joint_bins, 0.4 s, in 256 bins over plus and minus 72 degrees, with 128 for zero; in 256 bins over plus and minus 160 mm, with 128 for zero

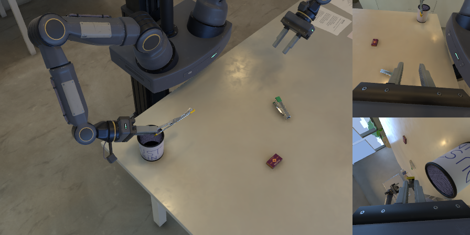R joints 103 45 45 103 19 71 -25, 298 -389 911, 47 83 -31, -47 -6 -88, 12. L joints 24 24 9 108 27 63 55, 401 162 987, -6 -76 -65, -100 8 0, 36. Torso joints 523. Base. Camera 864 -847 1923, -43 43 -79, 71 70 0

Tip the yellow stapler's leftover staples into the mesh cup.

138 153 141 119 120 134 82 1 128 128 128 128 128 128 128 83 128 128 128 128
